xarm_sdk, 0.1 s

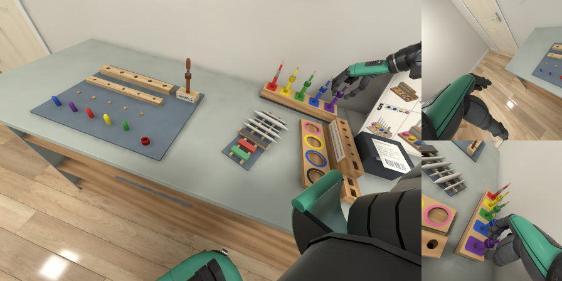R 338 -770 915, 6 -13 -99, 92 39 0, 23, tips 15 28 124, 24 66 126, 7 67 126, -10 40 66, -21 39 59. L 485 287 1290, 0 0 -100, -95 -30 0, 96, tips 15 12 123, 21 -106 124, 4 -106 125, -13 -107 122, -28 -104 102. Base. Head -32 39. Camera 165 -46 1211, 50 -42 -76, -52 -84 12
right.set_servo_cartesian([337.9, -769.6, 914.9, 179.9, 8.0, 113.1])
right.set_gripper_position(207)
right.move_thumb(15.5, 28.0, 124.4)
right.move_index(23.6, 66.4, 125.9)
right.move_middle(6.7, 66.5, 125.8)
right.move_ring(-9.8, 40.3, 65.9)
right.move_little(-21.1, 39.2, 59.3)
left.set_servo_cartesian([485.0, 287.3, 1289.5, -179.9, 0.0, -72.6])
left.set_gripper_position(850)
left.move_thumb(15.1, 12.0, 123.1)
left.move_index(21.1, -105.7, 124.2)
left.move_middle(4.0, -106.2, 125.3)
left.move_ring(-12.5, -106.9, 121.5)
left.move_little(-28.1, -104.4, 102.2)
base.move(0.0, 0.0, 0.0)
head.move(-32.4, 39.1)

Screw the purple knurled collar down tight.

right.set_servo_cartesian([337.7, -769.7, 914.7, 180.1, 7.9, 112.9])
right.set_gripper_position(197)
right.move_thumb(15.5, 28.1, 124.4)
right.move_index(23.6, 64.4, 125.9)
right.move_middle(6.7, 64.5, 125.8)
right.move_ring(-9.8, 40.3, 66.3)
right.move_little(-20.7, 39.2, 59.7)
left.set_servo_cartesian([484.6, 287.4, 1289.5, -179.9, 0.0, -72.6])
base.move(-0.1, 0.0, 0.0)
head.move(-32.4, 39.0)
